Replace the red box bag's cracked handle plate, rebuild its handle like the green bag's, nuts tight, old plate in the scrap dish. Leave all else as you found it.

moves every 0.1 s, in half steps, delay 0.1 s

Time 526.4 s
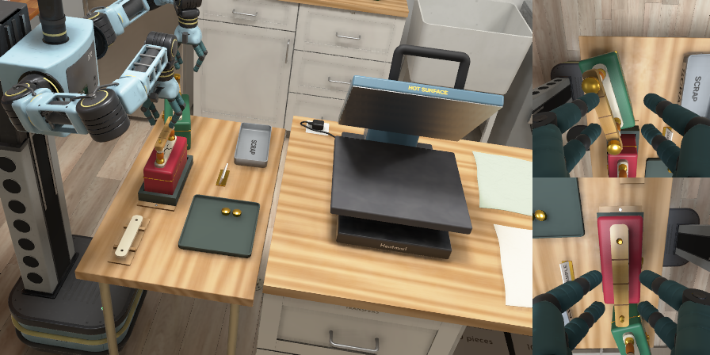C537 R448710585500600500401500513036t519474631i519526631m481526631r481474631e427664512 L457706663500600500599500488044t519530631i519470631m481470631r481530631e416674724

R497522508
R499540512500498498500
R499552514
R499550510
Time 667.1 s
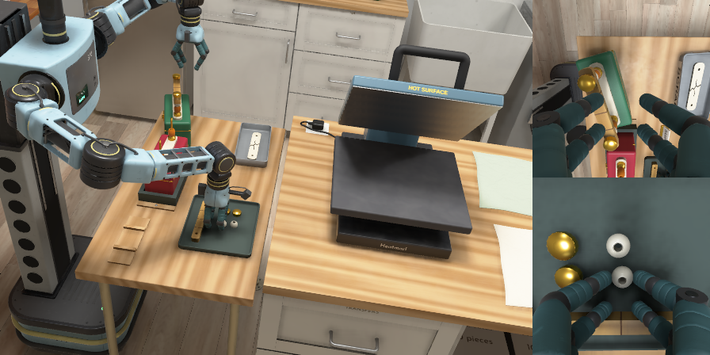C537 R490764543500600500488500401019t518483631i519519631m481518631r481483631e425691505 L458704662500600500599500487035t518526631i519475631m481475631r481525631e418672723

Rt500505499i500493498m500495498r500505498
Rt500509497i500488496m500491496r500510496
Ri500488496
Ri500487496m500493498
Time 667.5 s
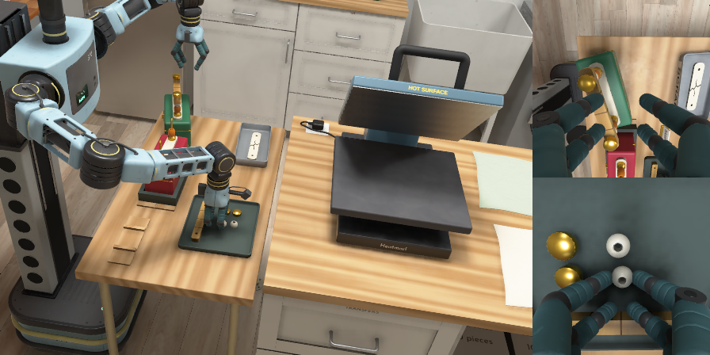C537 R490764543500600500488500401017t518485631i519518631m481512629r481490629e425691505 L458704662500600500599500487035t518526631i519475631m481475631r481525631e418672723

Rt500507498
hold
hold
R498488500
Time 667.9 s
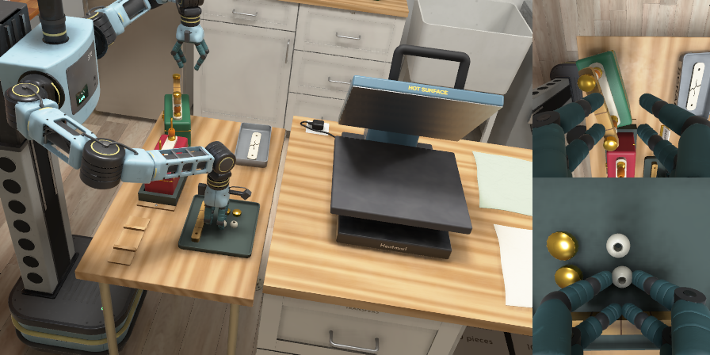C537 R490764543500600500488500401016t518485631i519517631m481508628r481493627e425691505 L458704662500600500599500487035t518526631i519475631m481475631r481525631e418672723

R498474500
R498448502
R493426507
R483412529
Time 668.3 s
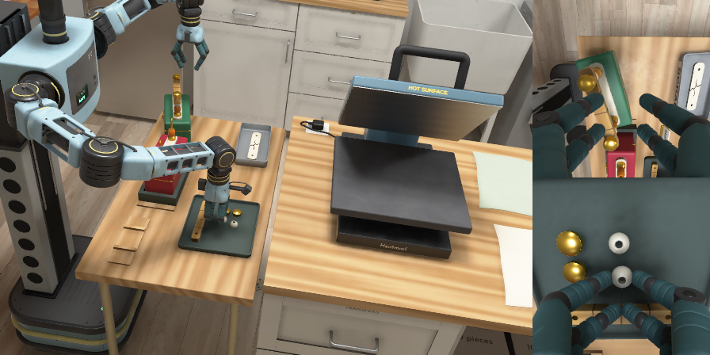C537 R490760543500600500488500401016t518485631i519517631m481508628r481493627e425690504 L459704662500600500599500487035t518526631i519475631m481475631r481525631e418672723

R471406550
R461406571
R454408582500500500500e512456517
R452412588
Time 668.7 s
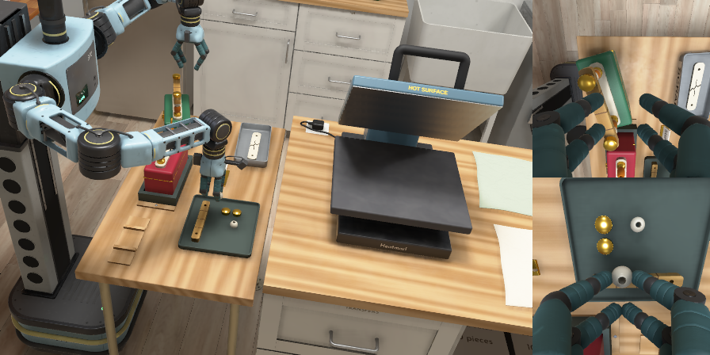C537 R485743552500600500488500401016t518485631i519517631m481508628r481493627e425684504 L458704662500600500599500487035t518526631i519475631m481475631r481525631e418672723

R450412588
R449412590
R450412588
R447414589
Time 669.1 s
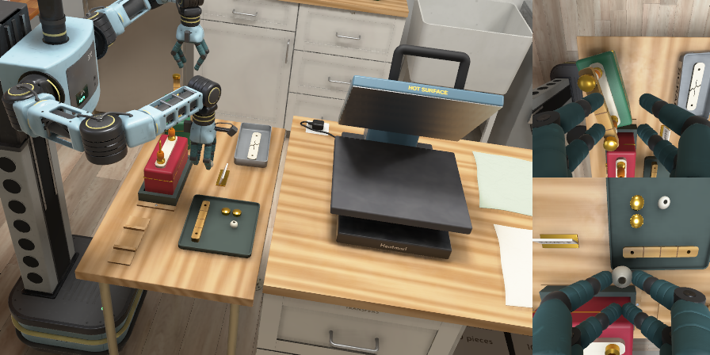C537 R478729565501600500488500401016t518485631i519517631m481508628r481493627e427676508 L458704662500600500599500487035t518526631i519475631m481475631r481525631e418673723

R443418591
R433430590500502502500
R423444591
R411462588
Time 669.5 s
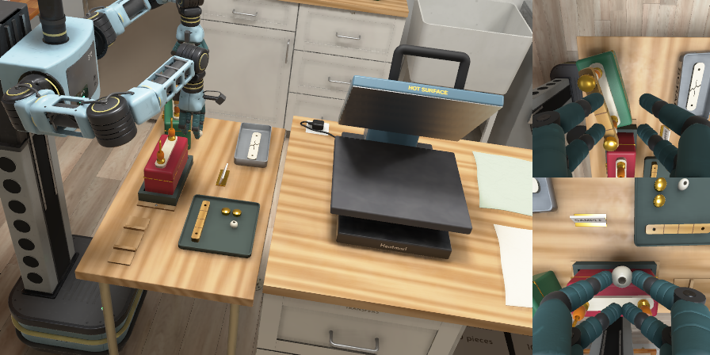C537 R469715581501600500488500401016t518485631i519517631m481508628r481493627e430669515 L459704662500600500599500487035t518526631i519475631m481475631r481525631e418673723

R404478585
R407490576e510478543
R416496564
R435500546
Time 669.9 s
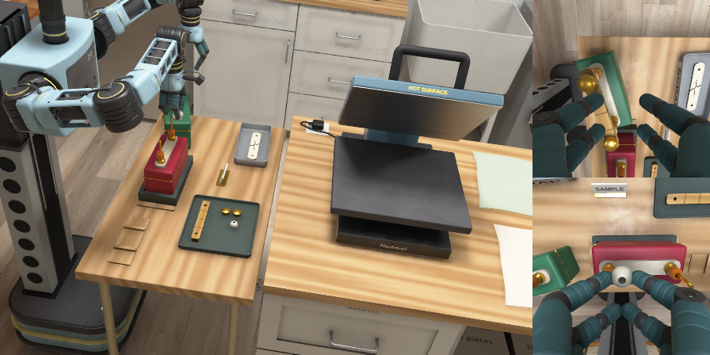C537 R451710598500600499487499401016t518485631i519517631m481508628r481493627e433665523 L458704663500600500599500487035t518526631i519475631m481475631r481525631e418673723

R455500530
R477500514
R489500505
hold
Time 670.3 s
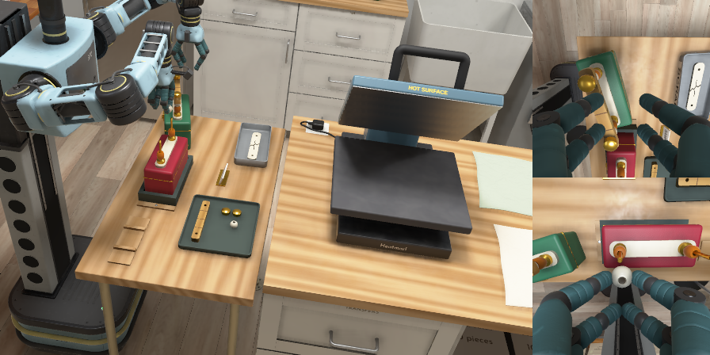C537 R444710603500600500487500401016t518485631i519517631m481508628r481493627e433663528 L458704663500600500599500487035t518526631i519475631m481475631r481525631e418673723

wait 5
R496500496
hold
hold
hold
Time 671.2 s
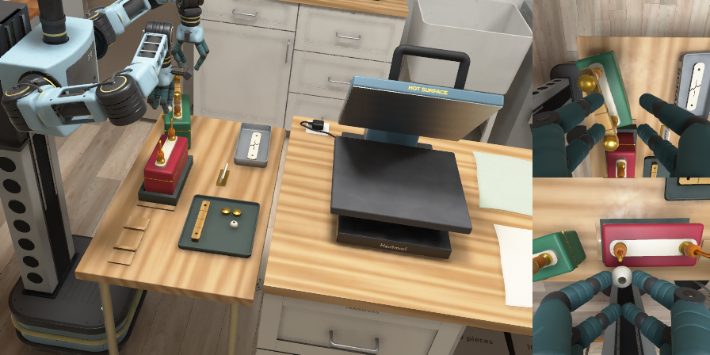C537 R444710603500600500487500401016t518485631i519517631m481508628r481493627e433663528 L458704663500600500599500487035t518526631i519475631m481475631r481525631e418673723

R504506498
R510514499
R510522499
R508526499500500498500
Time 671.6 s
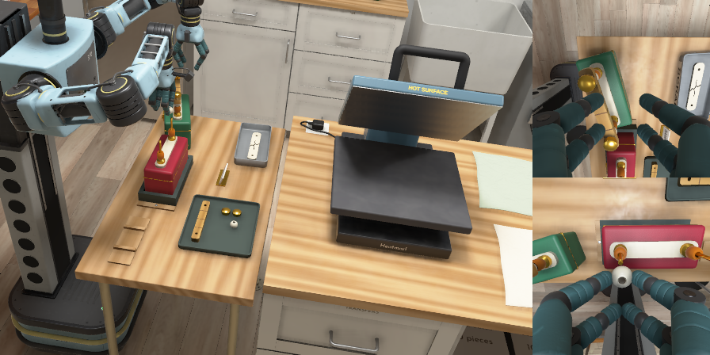C537 R445711603500600500487500401016t518485631i519517631m481508628r481493627e434663528 L458704663500600500599500487035t518526631i519475631m481475631r481525631e418673723

R502524498
R500522500
R498526500
R498534498
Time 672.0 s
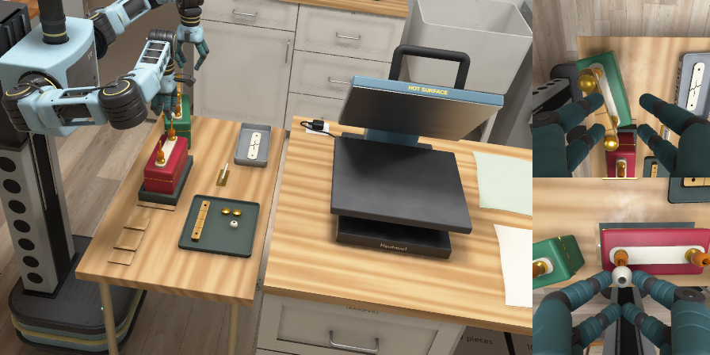C537 R446716603500600500487500401016t518485631i519517631m481508628r481493627e434665528 L458704663500600500599500487035t518526631i519475631m481475631r481525631e418673723

R498540498
R498542498
R496536498
R496526498
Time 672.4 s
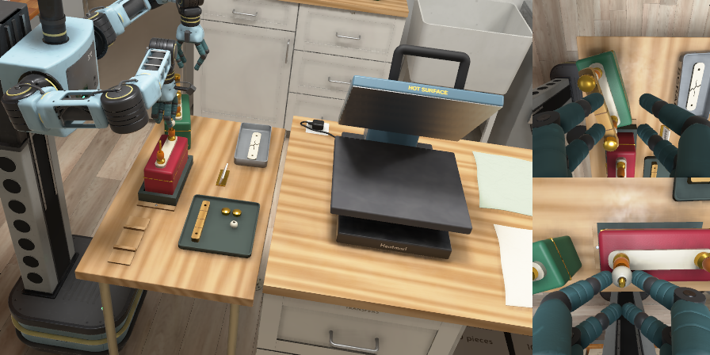C537 R446723603500600500487500401016t518485631i519517631m481508628r481493627e435668528 L459704663500600500599500487035t518526631i519475631m481475631r481525631e418673723

R496516498
hold
hold
hold
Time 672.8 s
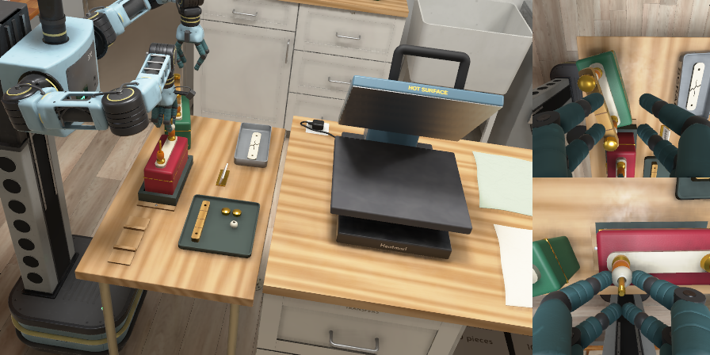C537 R446726603500600500487500401016t518485631i519517631m481508628r481493627e435670527 L458704663500600500599500487035t518526631i519475631m481475631r481525631e418673723

Rt500504499i500494498r500501500
Rt500501500i500501500m500501500r500501500
Rt500498500i500502500m500502500r500498500
Rt500496500i500504500m500505500r500495500
R498500498t500491500i500508500m500511502r500488502
Rt500492500m500512503r500487503
Rt500495500i500503500m500511503r500489503
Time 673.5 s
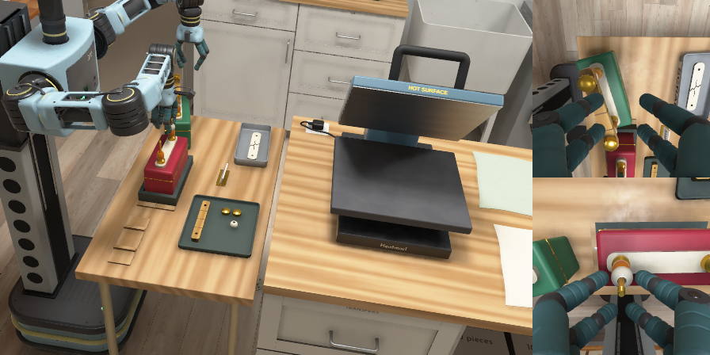C537 R446726603500600500487500401029t518478631i519523631m481514629r481486628e435670527 L459704663500600500599500487035t518526631i519475631m481475631r481525631e418673723

Rt500499500r500492502
R498492500m500505501
R498482500m500503500
R498462498r500498500
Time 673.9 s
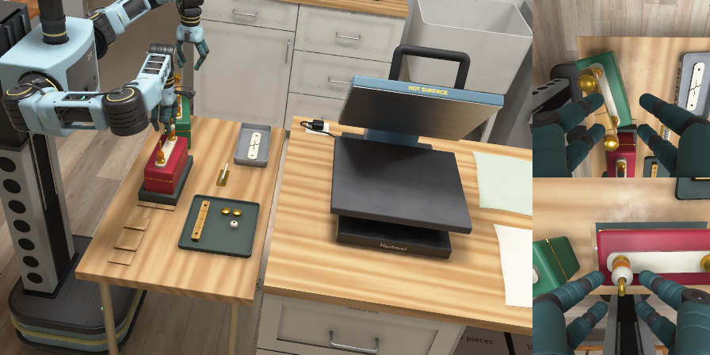C537 R446725603500600500487500401033t518476631i519525631m481523631r481477631e435670527 L458704663500600500599500487035t518526631i519475631m481475631r481525631e418673723

R498438498
R501424494
R507428487
R521448470
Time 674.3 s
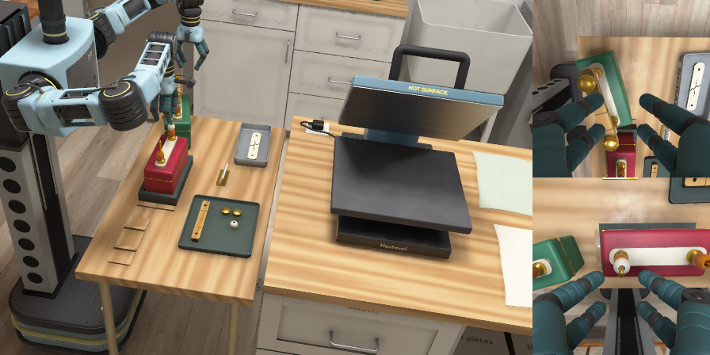C537 R447715603500600500487500401033t518476631i519525631m481524631r481476631e434666527 L458704663500600500599500487035t518526631i519475631m481475631r481525631e418673723

R539470447
R557490425
R573504408
R580516401
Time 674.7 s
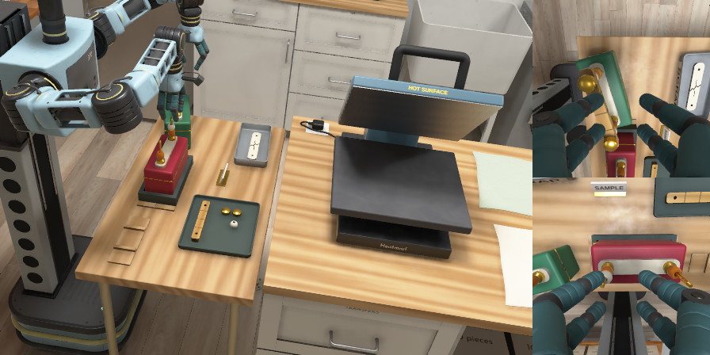C537 R454710594500600500487500401033t518476631i519525631m481524631r481476631e432665522 L458704663500600500599500487035t518526631i519475631m481475631r481525631e418673723

R580530399
R577546403
R575562407
R570574412
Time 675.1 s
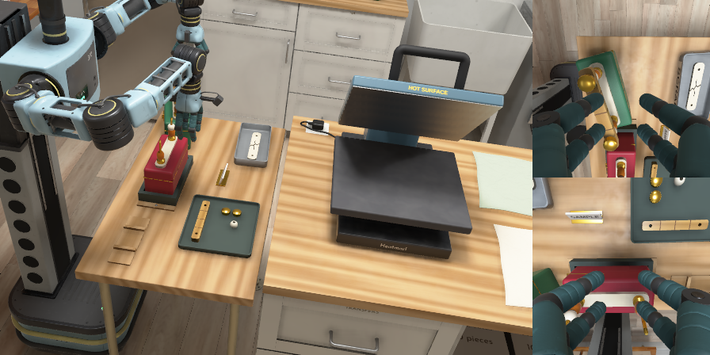C537 R468716577500600501487500401033t518476631i519525631m481524631r481476631e429670513 L458704662500600500599500487035t518526631i519475631m481475631r481525631e418673723

R568582416500498498500e490534475
R564588418
R564590420
R564590420
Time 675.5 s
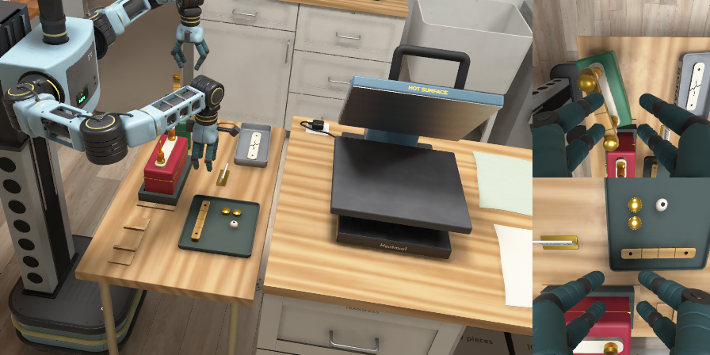C537 R479728564499600501488501401033t518476631i519525631m481524631r481475631e427676508 L459704662500600500599500487035t518526631i519475631m481475631r481525631e418673723

R564590422
R561586425
R555578431498498498500
R545564444
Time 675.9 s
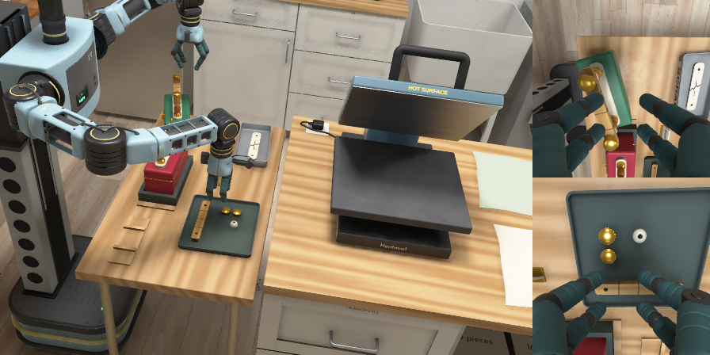C537 R492745549499600501488501401033t518476631i519525631m481524631r481476631e427683507 L459704662500600500599500487035t518526631i519475631m481475631r481525631e418673723

R532546459
R518526478
R507512491
hold
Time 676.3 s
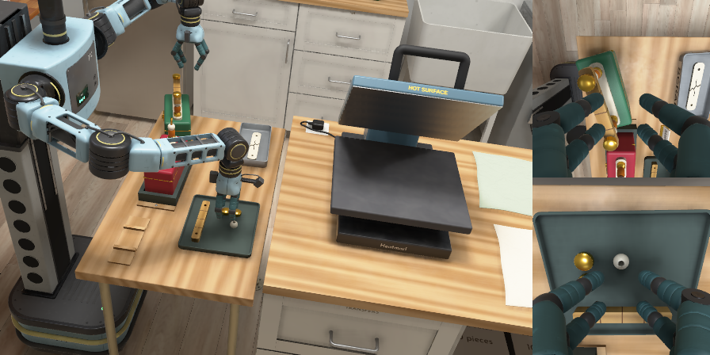C537 R497753542499600500489500401033t518476631i519525631m481524631r481476631e429687509 L459704662500600500599500487035t518526631i519475631m481475631r481525631e418673723

hold
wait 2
R500510500
R500522500
R500540500
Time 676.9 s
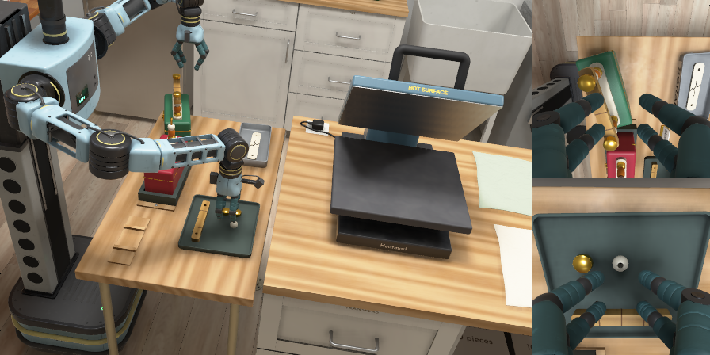C537 R498754542500600500489500401033t518476631i519525631m481524631r481475631e429688510 L458704662500600500599500487035t518526631i519475631m481475631r481525631e418673723

R498548500
R498548500
R498538500
hold
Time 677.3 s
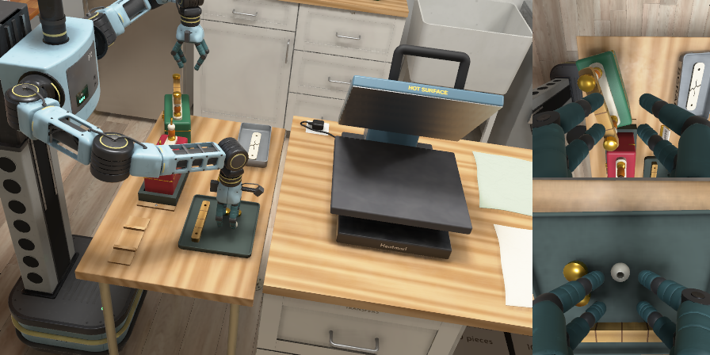C537 R498761542500600500489500401033t518476631i519525631m481524631r481476631e429691511 L459704662500600500599500487035t518526631i519475631m481475631r481525631e418673723

R498508500
hold
Rt500505500i500495500m500494500r500506500
Rm500490500r500510500
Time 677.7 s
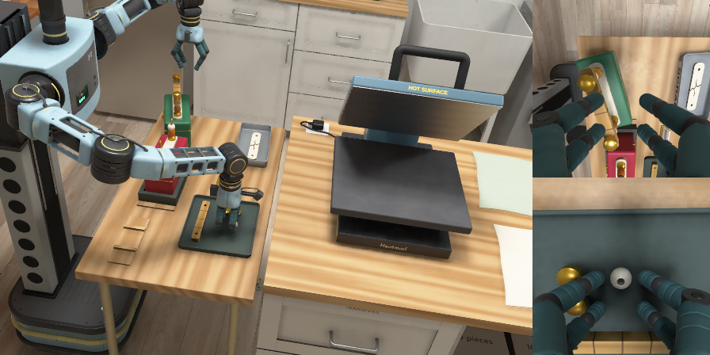C537 R498764542500600500489500401033t518476631i519525631m481524631r481475631e429692511 L458704662500600500599500487035t518526631i519475631m481475631r481525631e418673723

Rt500505500i500495500m500495500r500505500
Rt500505500i500495500m500495500r500505500
Rt500505500i500495500m500497500r500503500
Rt500501499i500498499r500502499
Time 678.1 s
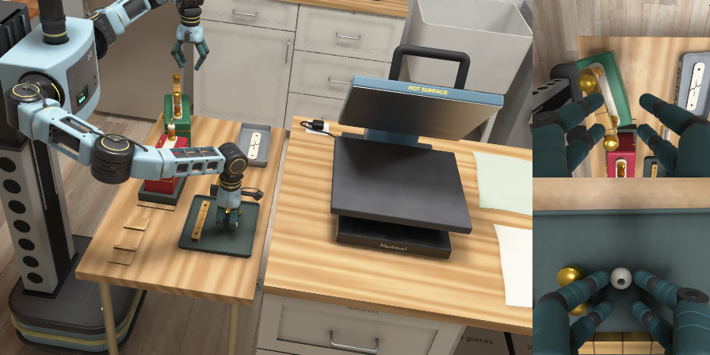C537 R498764542500600500489500401023t518481631i519520631m481518631r481482631e429692511 L458704662500600500599500487035t518526631i519475631m481475631r481525631e418673723

Rt500504499i500493498m500493498r500507498
Rt500506497i500490496m500491496r500509496
Rt500506498r500508497
Rt500507498i500490497m500494498r500506498
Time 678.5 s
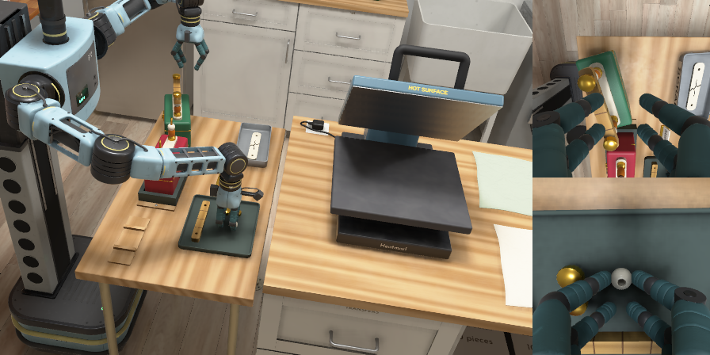C537 R498764542500600500489500401018t518483631i519517631m481513630r481487630e429692511 L458704662500600500599500487035t518526631i519475631m481475631r481525631e418673723

Ri500490497
hold
Ri500489496
Rm500498499r500503499
Ri500488496m500497499
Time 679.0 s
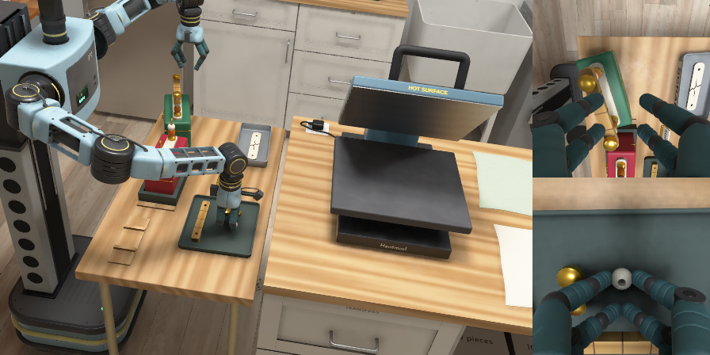C537 R498764542500600500489500401016t518485631i519517631m481507628r481493628e429692511 L458704662500600500599500487035t518526631i519475631m481475631r481525631e418673723

R498494500
R498482500
R496460500
R492432501
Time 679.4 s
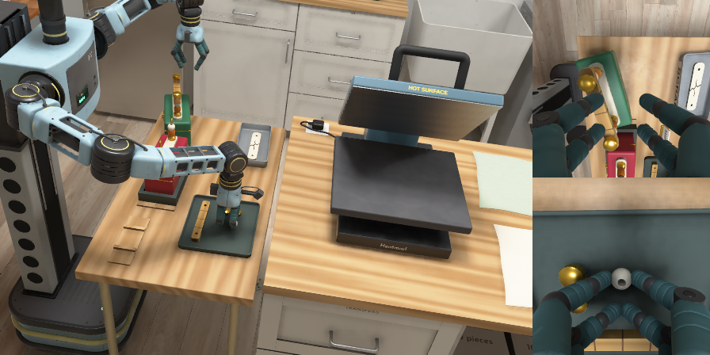C537 R498763542500600500489500401016t518484631i519516631m481507628r481493628e429692511 L459704662500600500599500487035t518526631i519475631m481475631r481525631e418673723

R477412510
R456402524
R433402534500502500500
R418404543
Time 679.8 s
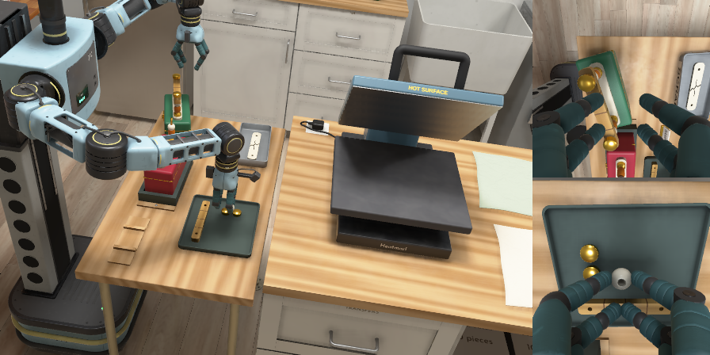C537 R494748545501600500489500401016t518484631i519516631m481507628r481493628e427686507 L459704662500600500599500487035t518526631i519475631m481475631r481525631e418673723

R411404546e473454469
R409406546
R409406546
R409406548
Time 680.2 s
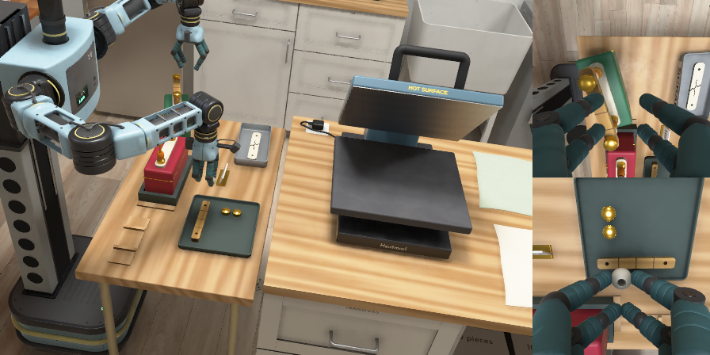C537 R479731553502600500488500401016t518484631i519516631m481507628r481493628e422678501 L458704662500600500599500487035t518526631i519475631m481475631r481525631e418673723

R409406548
R407408548
R405416549
R399432553500502504500
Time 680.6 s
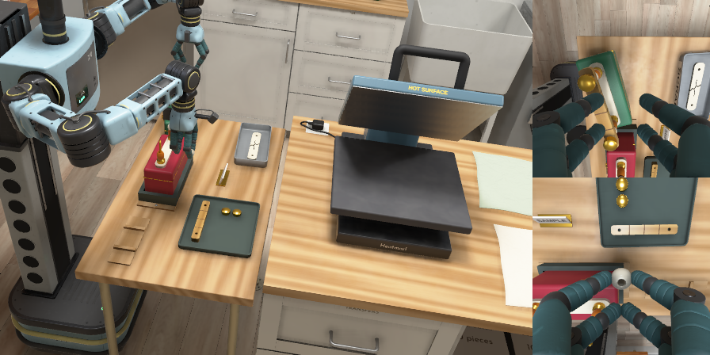C537 R464715561502600500488500401016t518484631i519516631m481507628r481493628e419672499 L458704662500600500599500487035t518526631i519475631m481475631r481525631e418673723

R398456555e497470506
R403486553e501478508
R415504544
R437512530
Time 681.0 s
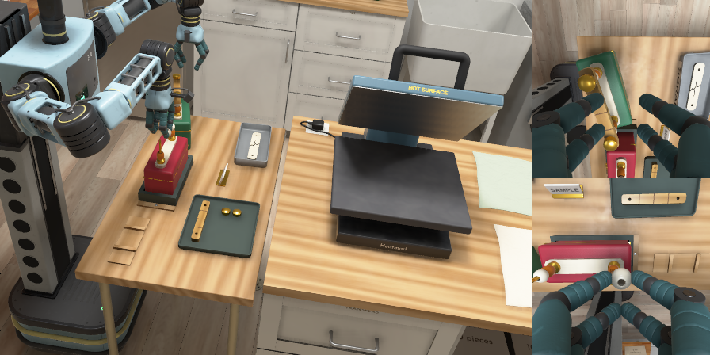C537 R447709570501600499487500401016t518484631i519516631m481506628r481493628e418666500 L458704662500600500599500487035t518526631i519475631m481475631r481525631e418673723

R460508518502500502500
hold
R492502503
hold
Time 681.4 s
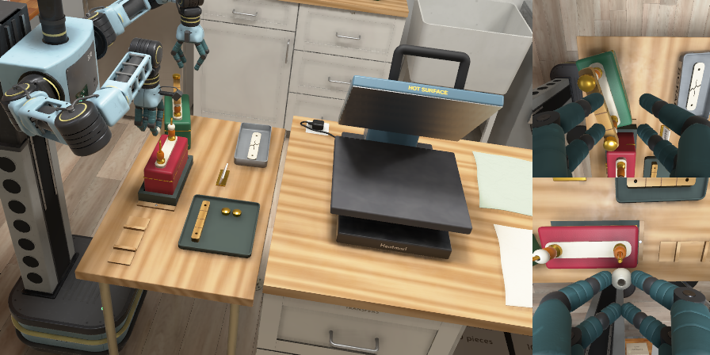C537 R441710573500600500487500401016t518484631i519516631m481506628r481493628e419666501 L458704662500600500599500487035t518526631i519475631m481475631r481525631e418673723

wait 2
R504506498
R508514499
R510522499
R508526499
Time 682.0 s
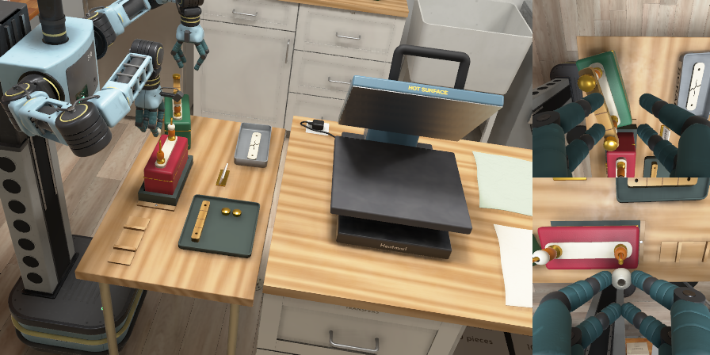C537 R441711573500600500487500401016t518484631i519516631m481506628r481493628e419666501 L458704662500600500599500487035t518526631i519475631m481475631r481525631e418673723

R504526498
R500524498
R498528500
R498532500
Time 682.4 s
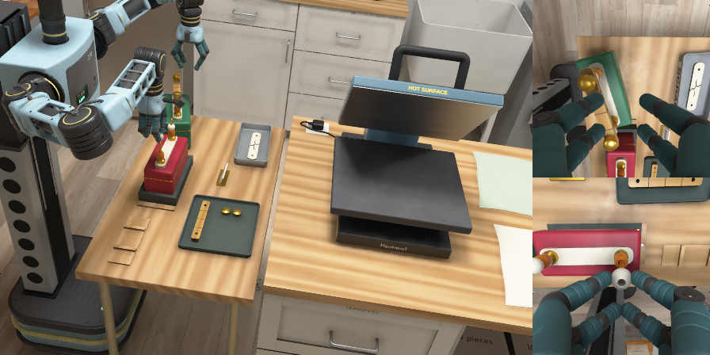C537 R443715573500600500487500401016t518484631i519516631m481506628r481493628e420668501 L459704662500600500599500487035t518526631i519475631m481475631r481525631e418673723

R498540500
R498542500
R498536500
R496528498
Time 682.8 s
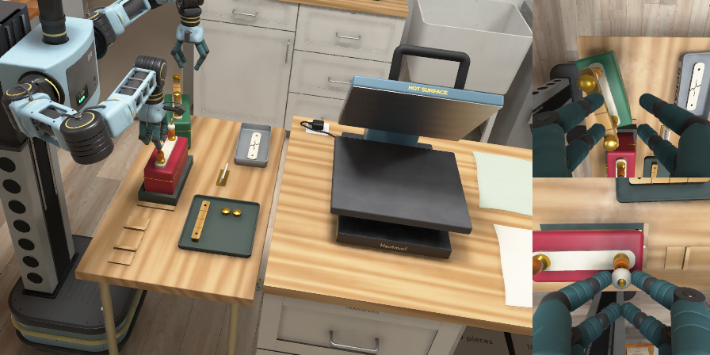C537 R443721573500600500487500401016t518484631i519516631m481506628r481493628e420671501 L458704662500600500599500487035t518526631i519475631m481475631r481525631e418673723

hold
hold
R498502500
R498500500
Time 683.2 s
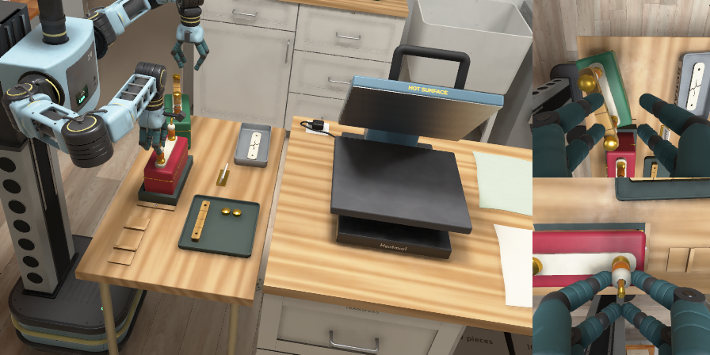C537 R443726573500600500487500401016t518484631i519516631m481506628r481493628e420673500 L458704662500600500599500487035t518526631i519475631m481475631r481525631e418673723

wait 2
Rt500503499i500494499m500499500r500501500
Rt500501500i500501500m500499500r500499500
Rt500498500i500502500m500502500r500498500
Rt500496500i500504500m500504500r500496500
Rt500491500i500508500m500513501r500489501
Rt500492500i500508500m500514502r500487502
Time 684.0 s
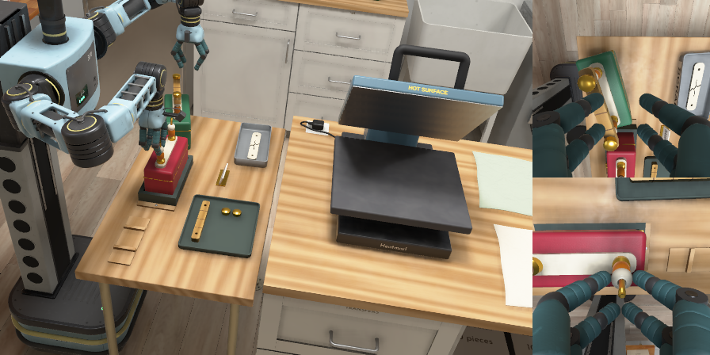C537 R443726573500600500487500401022t518481631i519520631m481509628r481490628e420673500 L458704662500600500599500487035t518526631i519475631m481475631r481525631e418673723

Rt500496500i500504500m500512502r500488502
Rm500508501
R498494500i500499500
R498484500m500503501r500497501
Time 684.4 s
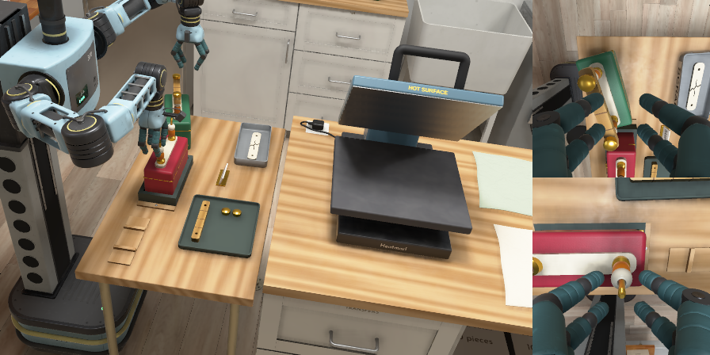C537 R443726573500600500487500401034t518475631i519525631m481522630r481478630e420673500 L458704662500600500599500487035t518526631i519475631m481475631r481525631e418673723

R498464500
R498442500
R500430496500502500500e494466503
R503430492500506500500
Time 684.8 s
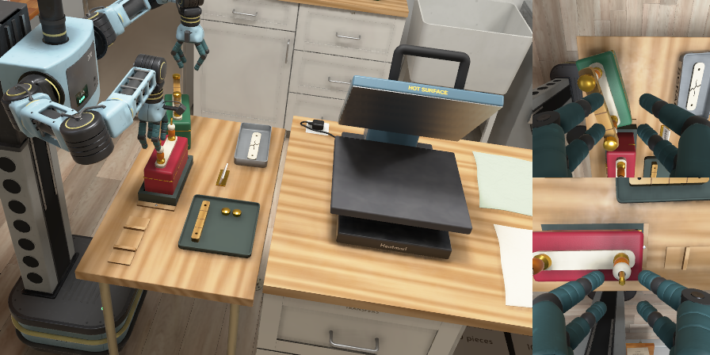C537 R443719573500600500487500401033t518476631i519525631m481525631r481476631e420671501 L458704662500600500599500487035t518526631i519475631m481475631r481525631e418673723

R514444483500516500500
R529466471500526500500
R542484460500536500500
R547496452500542500500
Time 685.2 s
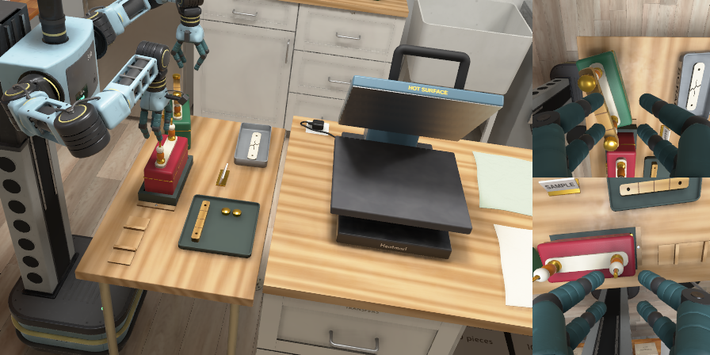C537 R446710570500600500476500403033t518476631i519525631m481525631r481476631e418666500 L458704663500600500599500487035t518526631i519475631m481475631r481525631e418673723

R547502450500544500500
R546508454500544500500
R544514456498544500500
R542520460498544498500
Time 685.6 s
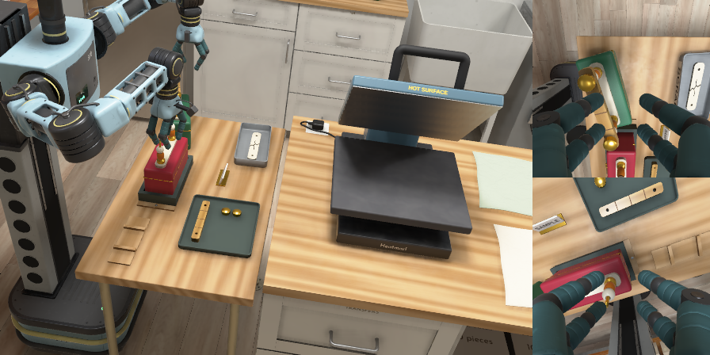C537 R455711562499600501452500412033t518476631i519525631m481525631r481476631e416668497 L458704662500600500599500487035t518526631i519475631m481475631r481525631e418673723

R540526462498544498500t500499500
R535534465500544498500
R531540469500544498500
R529548471500544500500
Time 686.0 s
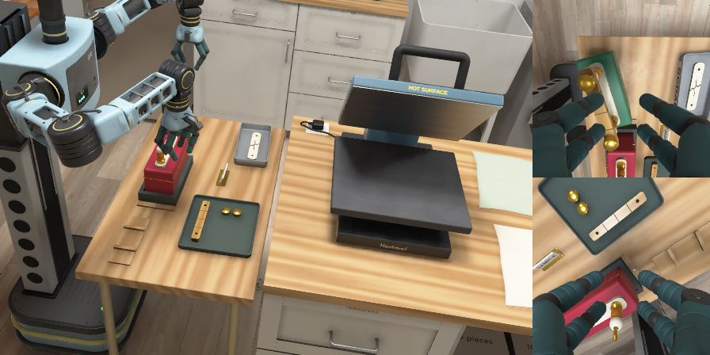C537 R462716556500600500430500428034t518475631i519525631m481525631r481476631e415670496 L458704662500600500599500487035t518526631i519475631m481475631r481525631e418673723

R527554472500542500500
R525558474500544500500e498514496
R524560476500544498500
R524560476498544498500
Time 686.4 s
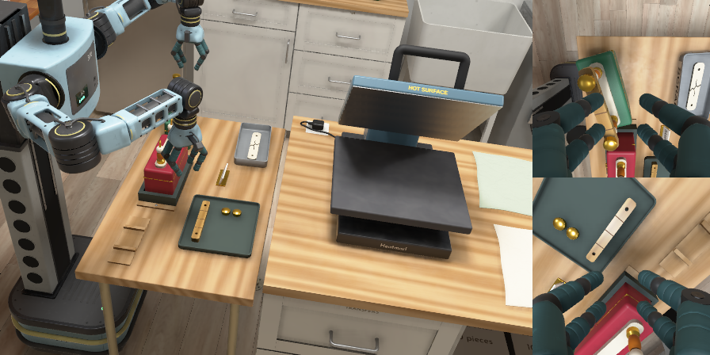C537 R467724552499600501416500446034t518475631i519525631m481525631r481476631e415673495 L458704662500600500599500487035t518526631i519475631m481475631r481525631e418673723

R524560476498544498500
R522560476500544498500
R523560474500544498500
R525560474500544500500
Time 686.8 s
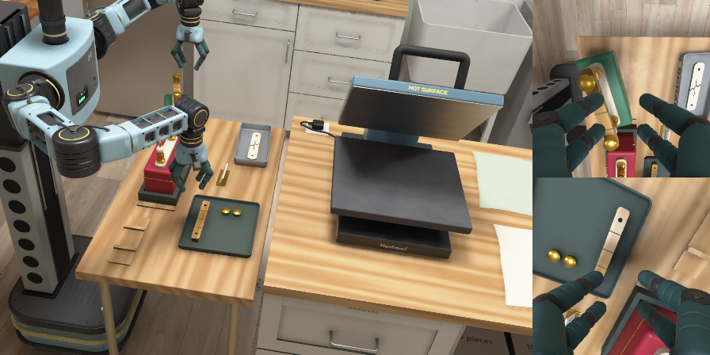C537 R472736547500600500403500474034t518475631i519525631m481525631r481476631e416677495 L458704662500600500599500487035t518526631i519475631m481475631r481525631e418673723

R524560476500544500500
R524558476500542498500
R520552480500538498500
R516540483500530498500
